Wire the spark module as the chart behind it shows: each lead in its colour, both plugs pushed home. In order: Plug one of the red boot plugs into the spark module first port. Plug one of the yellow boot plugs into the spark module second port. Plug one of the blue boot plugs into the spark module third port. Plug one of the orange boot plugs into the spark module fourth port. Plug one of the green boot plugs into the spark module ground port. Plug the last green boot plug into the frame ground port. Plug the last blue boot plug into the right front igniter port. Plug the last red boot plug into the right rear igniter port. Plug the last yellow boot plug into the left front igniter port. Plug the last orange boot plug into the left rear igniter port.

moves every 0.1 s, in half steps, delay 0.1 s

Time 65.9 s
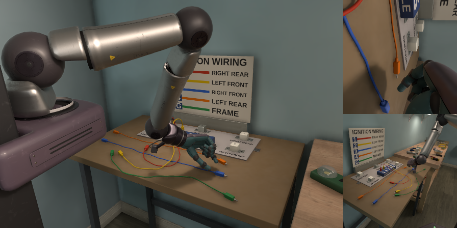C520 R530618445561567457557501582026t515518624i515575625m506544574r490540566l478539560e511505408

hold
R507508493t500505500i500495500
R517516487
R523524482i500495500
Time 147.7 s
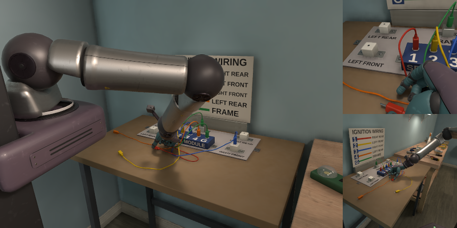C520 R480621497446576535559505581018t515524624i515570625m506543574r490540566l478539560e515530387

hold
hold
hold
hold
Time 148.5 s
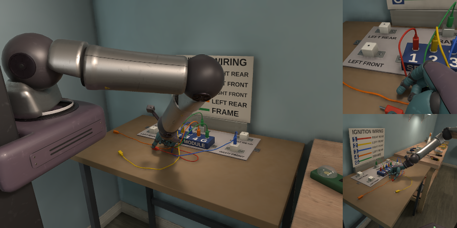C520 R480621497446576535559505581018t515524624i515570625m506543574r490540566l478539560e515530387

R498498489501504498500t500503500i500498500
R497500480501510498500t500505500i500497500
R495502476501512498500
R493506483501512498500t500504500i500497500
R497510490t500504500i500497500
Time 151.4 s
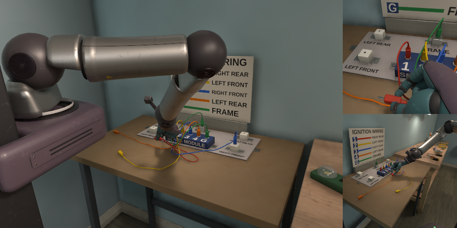C520 R484611494453582532561503579000t515539624i516562626m506544563r490541557l479540552e516518388

R571410514479476468500
R584420514480476466500t501515494r499501499l500501499
R591426514481476464500
R595434515483476463500
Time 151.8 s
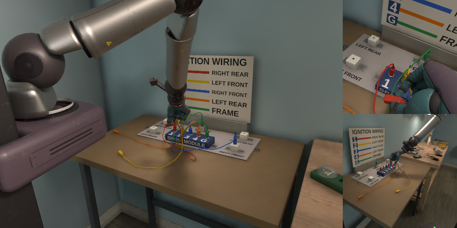C520 R497596496467593516549502587000t515540624i516562626m506545562r490542556l478542551e507484403

R597438516484476464500
R598442514485476462500
R598446514485476462500
R599450513488478462500
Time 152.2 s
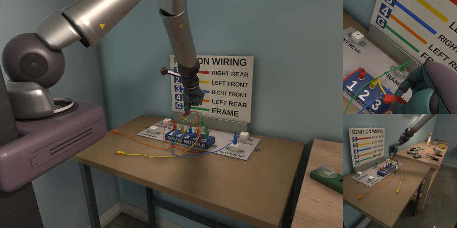C520 R516586498488599503536501593000t515540624i516562626m506545562r490542556l478542551e495469414

R599454513488478462500
R602460512491476461500
R604468513492476460500
R606480510494476461500
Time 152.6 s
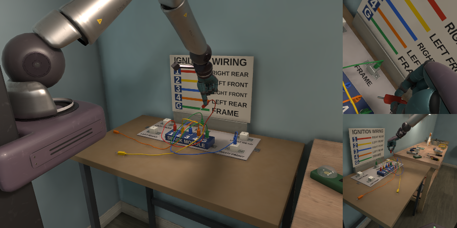C520 R535578501511599496523501597000t515540624i516562626m506545562r490542556l478542551e490467419

R608494511496476460500
R603518508496476460500
R596542507499478460500
R580568509500478458500
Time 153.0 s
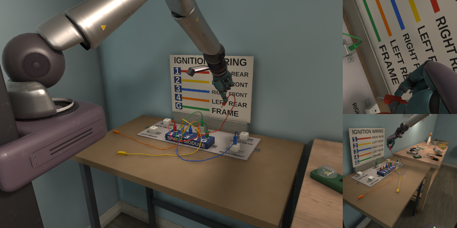C520 R555578503535593497508500600000t515540624i516562626m506545562r490542556l478542551e495473420

R565586505502476460500
R554596504504476461500
R548598502504476461500
R538590503505478462500
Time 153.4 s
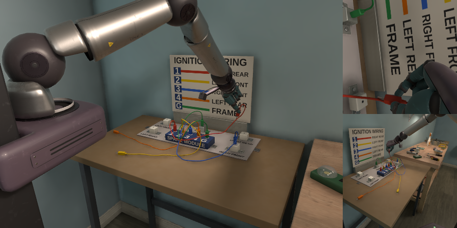C520 R569595505559581506491499600000t515540624i516562626m506545562r490542556l478542551e506496417

R529576501507480463500
R517554500508484471500
R508534499506488482500
R504514498503494490500
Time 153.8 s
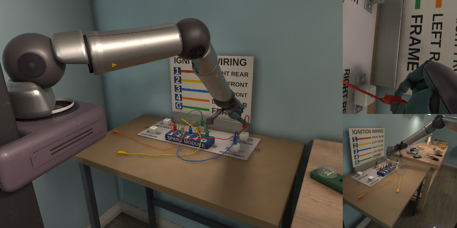C520 R574606506571568515481498598000t515540624i516562626m506545562r490542556l478542551e511514410

hold
R497500500
hold
hold
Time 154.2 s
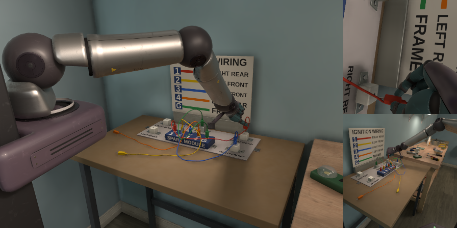C520 R574607506573567516480499598000t515540624i516562626m506545562r490542556l478542551e512515409

hold
hold
hold
hold
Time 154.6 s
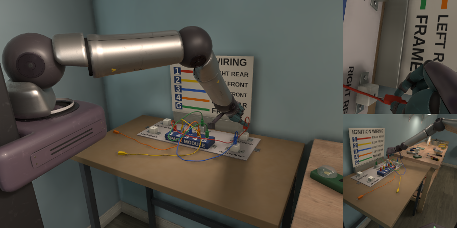C520 R574607506573567516480499598000t515540624i516562626m506545562r490542556l478542551e512515410

hold
R501494496503508500500
R503490492506516499500e490474525
R505484489506526499500e483462547
R511482485507534497500e474456560
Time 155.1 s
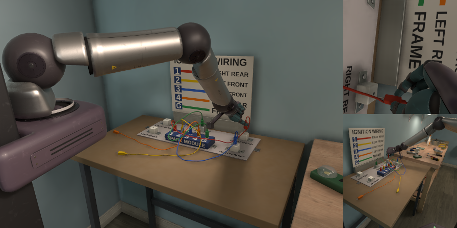C520 R575606505574566513485497599000t515540624i516562626m506545562r490542556l478542551e511513411

R511482488508540496500e462456576
R509486491508542496500
R502488501508542496500
R494494508507536497500
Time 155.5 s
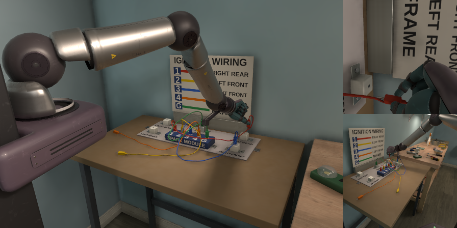C520 R577603503576565497512491599000t515540624i516562626m506545562r490542556l478542551e503505426

R487502515504522498500
R483510517501508498500
R482514514498494499500t502514495r500501500
R486514509497486500500
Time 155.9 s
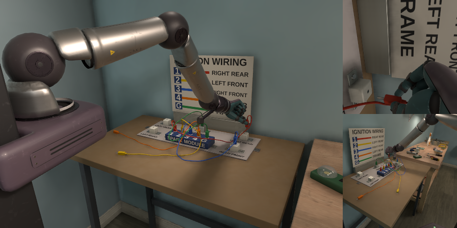C520 R575604505576565491521489597000t515540624i516562626m506545562r490542556l478542551e499505432

R490510503497486500500
hold
hold
hold
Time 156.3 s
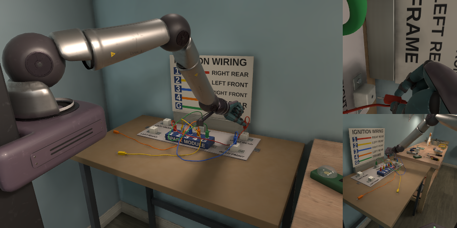C520 R574606507576565495514491599000t515540624i516562626m506545562r490543556l478542551e500507431

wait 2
R500502500
R500504500
R498506499
R500506497
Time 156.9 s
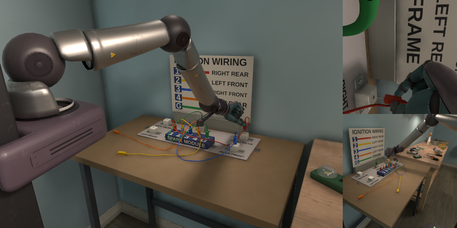C520 R574607507576565495514491599000t515540624i516562626m506545562r490543556l478542551e500508431

R500506497
R500506497
R498506499
R498508499
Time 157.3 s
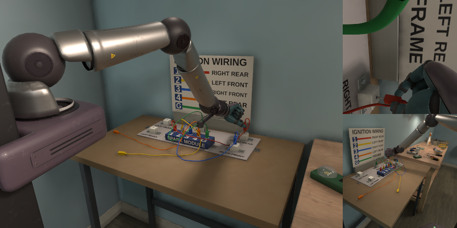C520 R574608507576565495514491599000t515540624i516562626m506545562r490543556l478542551e501509431

R498510499
R497510498
hold
R498498499
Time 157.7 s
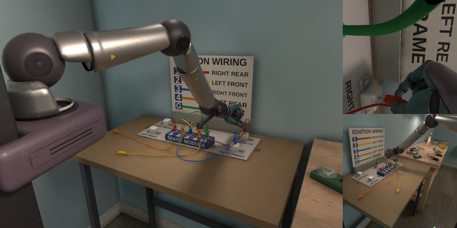C520 R574610507576564495514491599000t514540624i516562626m506545562r490543556l478542551e501511432

hold
hold
hold
hold
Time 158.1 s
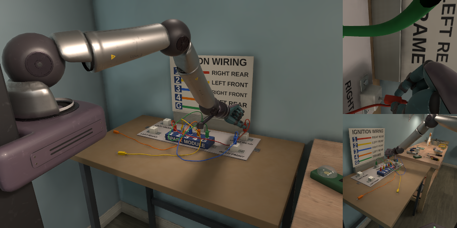C520 R574609507576565495514491599000t515540624i516562626m506545562r490543556l478542551e500510432

Rt504514495
hold
R498498496503502500500
R495498496507502497500
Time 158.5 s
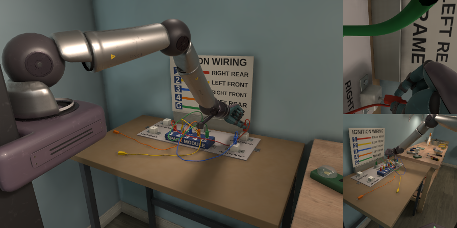C520 R574609507576565495514491599000t515539624i516562626m506545562r490543556l478542551e501510432

R495502496508500499500
R497506498
R500508497
R500512497
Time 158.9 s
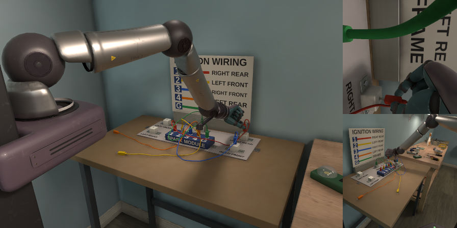C520 R573610506577564498514487598000t515540624i516562626m506545562r490543556l478542551e502511430

R498516496
R496520495
R497524493
R499522492
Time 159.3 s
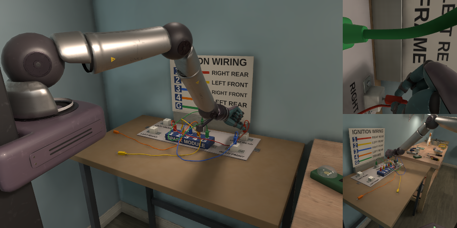C520 R573611506577564498514486598000t514540624i516562626m506545562r490543556l478542551e502513430

R499522492
R497520493
hold
hold
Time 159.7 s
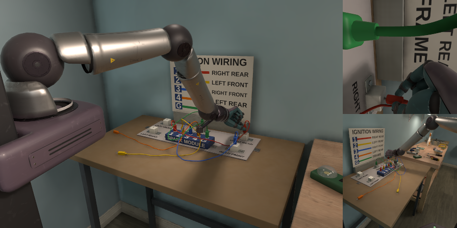C520 R573612506577563498514486598000t513540624i516563626m506545562r490543556l478542551e502514430

R497522493t507516494i503481493
R497524493t508521491i504476490
R496528492t505522490
R497530490
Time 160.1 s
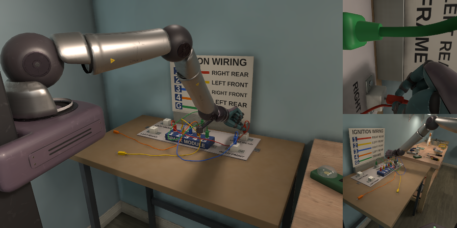C520 R573612506578563498514485598000t513541623i516563625m506545562r490543556l478542551e502514430

R497530490
hold
Rt506520492
hold
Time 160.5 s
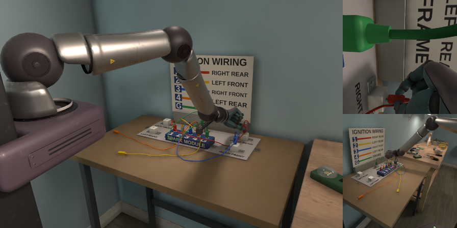C520 R573613506578563499514485598000t511543622i516565625m506545562r490543556l478542551e502515430

hold
R498528489t508529485i506465484
R499530487t509531482i507462481
R501532486t509532482i507461481
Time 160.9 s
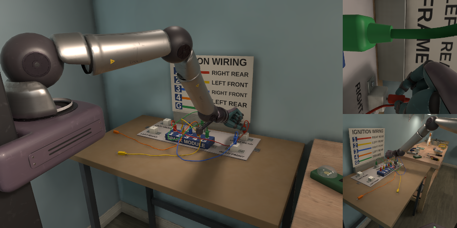C520 R573613506578563499514485598000t510544622i515565625m506545562r490543556l478542551e502515430

R499532484
R499526487i508461480
hold
hold
R499518492
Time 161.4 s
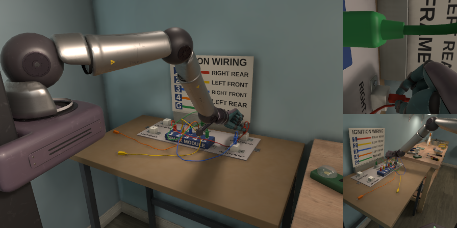C520 R573614505578563499513485598000t510545622i515566625m506545562r490543556l478542551e502516429

R499508494
R500500497
R500492497
R500492497
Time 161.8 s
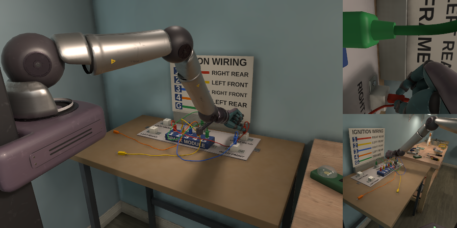C520 R573613506577564499514486598000t511544623i515565625m506545562r490543556l478542551e502515429

hold
hold
Rt505525487i506470488
Rt501509496i501489497
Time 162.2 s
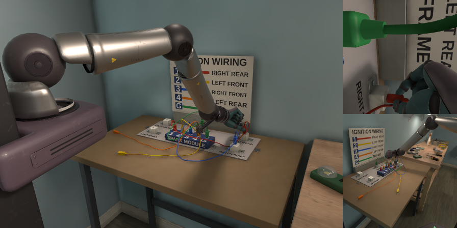C520 R573613506576564498514487598000t513544623i515565625m506545562r490543556l478542551e502513430

Rt499499500i500501500
Rt500497500i501503500
Rt500495500i501505500
Rt501476501i500515500m500499505r500498504l500498503
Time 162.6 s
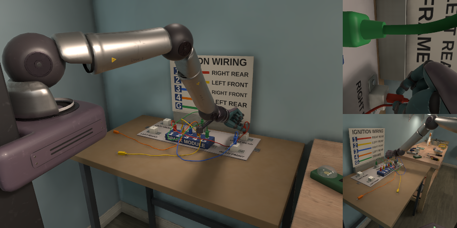C520 R573613505577564498514487598000t512541623i515568626m506545562r490543556l478542551e502513430

Rt502478501i500515499m500499506r500499504l500499503
Rt502483501i500506500m500501507r500498507l501498506
Ri500496500m500500506l501499503
Rm500500506r500500504l501498504
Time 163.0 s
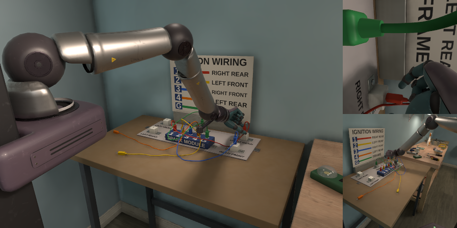C520 R573613505577564498514487598028t514520624i515581625m506544569r490541561l478540555e502513430

Rr500500502l501499503
Rr500500502
hold
R491492499r500500502l500500501
R478482499
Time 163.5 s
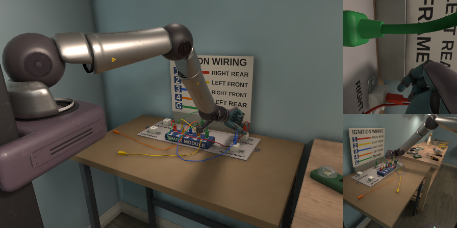C520 R573613505577564498514487598026t514519624i515575626m506544574r490541565l479539559e502513430

R457462498499500502500e496450499
R436446496499500504500
R417428492501502516500
R405420485502502528500
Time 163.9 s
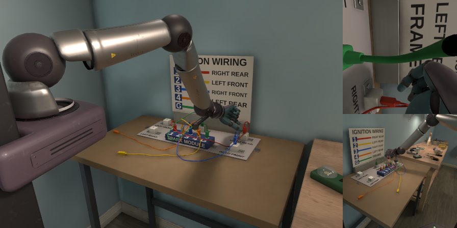C520 R567607505576565498514487598026t514519624i515575626m506544574r490541566l479539559e501505430

R394424483504502540500
R386438477504502545500
R380456475503502547500e479412468
R377468473504502550500e481426464
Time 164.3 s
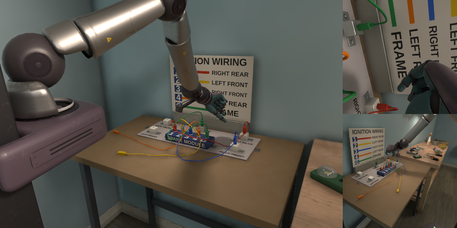C520 R549595503562579498517488598026t514519624i515575626m506544574r490541566l479539559e498485426

R374476473504502550500e484438464
R372480472504502550500e489450465
R372484472505502548500
R374490473507504549500
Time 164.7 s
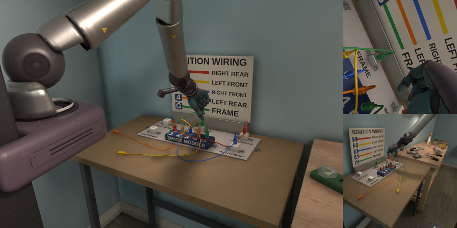C520 R526591498536593500521492597026t514519624i515575626m506544574r490541566l479539559e495473419

R374494473507502549500
R374498473507502549500
R375502472507502549500
R375508472507502549500
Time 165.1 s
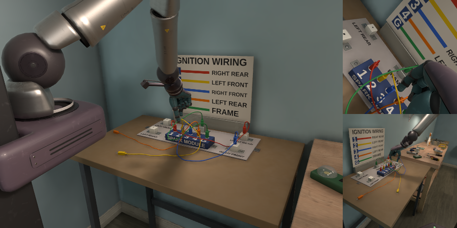C520 R502590494508600503525495597026t515519624i515575626m506544574r490541566l479539559e496469411

R377520473507502549500
R379530472508502547500
R387548475508502547500
R396566477508502547500
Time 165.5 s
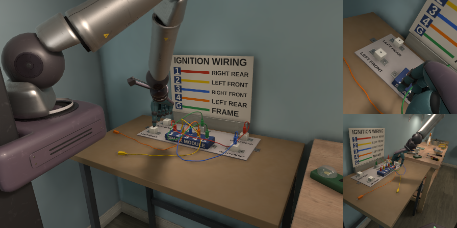C520 R479593489478597507527499596026t515519624i515575626m506544574r490541566l479539559e504477403

R410584482509502549500
R422592485510502547500
R435588490510502544500
R446574496510502541500
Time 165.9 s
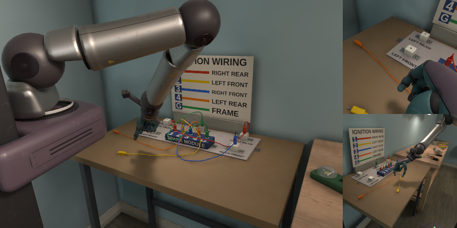C520 R461606486451586512528502596026t514519624i515575626m506544574r490541566l479539559e515506394

R460554501507502532500
R474534501505502521500
R486516499502500511500
R494506498
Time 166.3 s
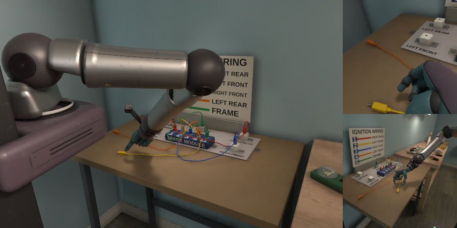C520 R452617486434573517528504596026t514519624i515575626m506544574r490541566l479539559e515530387

hold
hold
R489508502t501505500i500495500
R480516503
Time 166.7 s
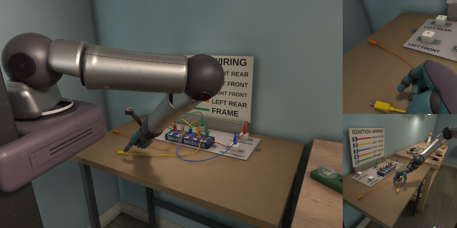C520 R452618486432572516528505596026t515519624i515575626m506544574r490541566l479539559e515530387

R472526505503500500500i500494500
R472528505503498500500t500504500i500494500
R476526502t500504500i500494500
R483518503t500504500i500494500
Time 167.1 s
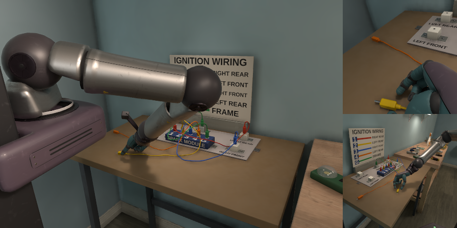C520 R447622487432572517528504596017t515524624i515568626m507544574r490541566l479539559e513536388

R490510500t500504500i500494500
Rt500504500i500494500
Rt500505500i501494500
Rt500505500i501494500
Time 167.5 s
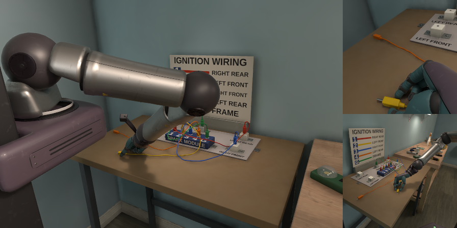C520 R446624487432572517527503596008t515529624i516561626m507544574r490541566l479539559e513539388

Rt500505500i501494500
Rt499505500i500494500
Rt500504499i500495498r500500499
Rt500509497i501490496m500500498r500500497l500501498
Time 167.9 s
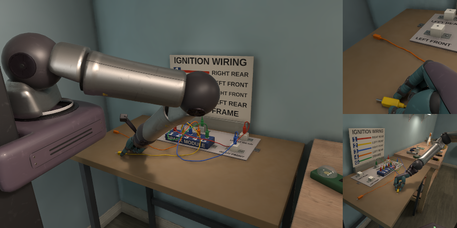C520 R446624487432572517527503596003t515532625i516557627m507544574r490541566l479539559e513539388

Rt502514494i503485493m500500497l501500497
Rt501511496i502490496r500500497l501501497
Rt501506498i501494498m500500497r500500497l501501497
R498498499t501507499i501493498m500500497r500500497l500500498
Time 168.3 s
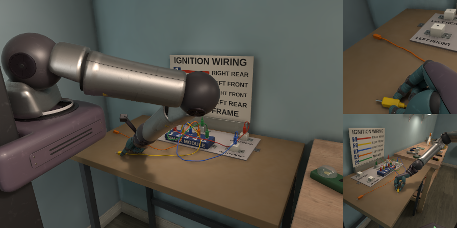C520 R446624487432572517527504596002t515533624i516556626m507544571r490541563l479540556e513539388

R498492499m500500497r500500497l500500498
R498484499m500500497r500500497l500500498
R499466502502500494500
R501452506503500485500m500500497r500501498l500501499e507468500
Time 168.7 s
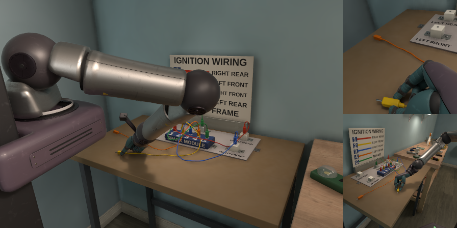C520 R446623487433572517527503596003t515533625i516557626m507544568r490541559l479540554e513538388

R502438514504502474500
R505436524504502464500
R511442540506504457500
R517454552506504455500
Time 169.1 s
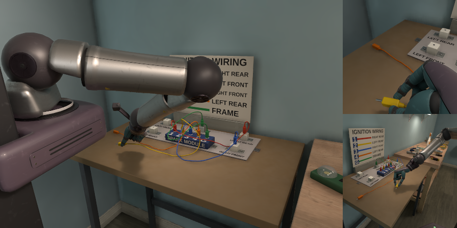C520 R447613490446582519528496596003t515533625i516557626m507544565r490541558l478541553e514532390

R519464558503506455500
R520468561500506456500e486446591
R520468561498508454500e477442600
R522466562497508453500
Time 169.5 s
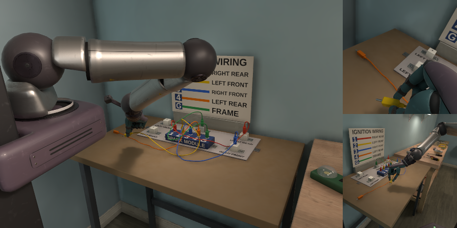C520 R453606503474594522529486595003t515533625i516557626m507544565r490542558l478541553e512520407

R520464561494508454500e460436604
R519462563491508454500e451436603
R519464563490508456500t500508498i501491497r500501499l500501499
R520466564487508456500t500510497i501490496m500501499
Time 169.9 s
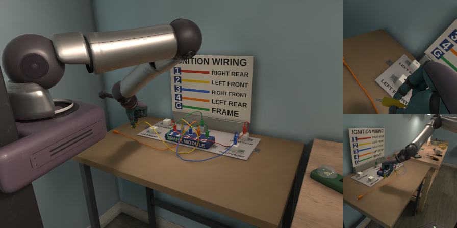C520 R457601513499598518529483594003t515533625i516556626m507544565r490542558l478541553e507511420

R520468564486508458500t500507498i501492498
R522470565484508457500e426460589
R524476566483508458500e426476582
R525484568480508459500t501507498i501492497e421492581
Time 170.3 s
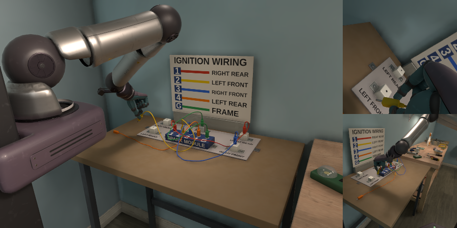C520 R462596524525596509529483594003t515533625i516556626m507545564r490542557l478542552e495501437

R525500568479508460500t501509497i501491496e418508579
R525514565478506459500t501511497i502489496m500500499e419528575
R524532552476506461500t501513496i502488495r499501499l500500499
R525546538475506462500t501514496i502487495
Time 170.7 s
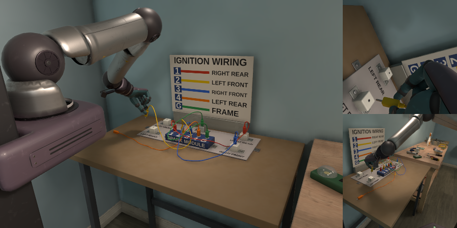C520 R467596536549587495530488595003t515533624i516556626m507545564r490542557l478542552e481501451

R522550521474504464500t502515495i503485494m500500499
R517548510475502470500t502516495r500500499
R512534501480502476500t501514496i502487495
R508524499486500485500t501512497i501488496
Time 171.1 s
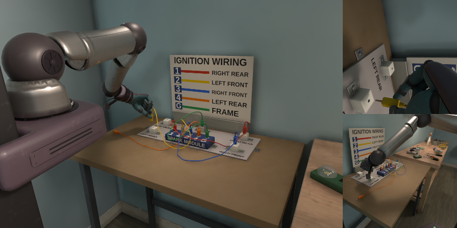C520 R471604540565573481531497595002t515533624i517556626m507545563r490543556l478542551e468511460

R505510496491500491500t501507498i500493498
R502504497498500496500m500500501
Rr500500501l501500501
hold
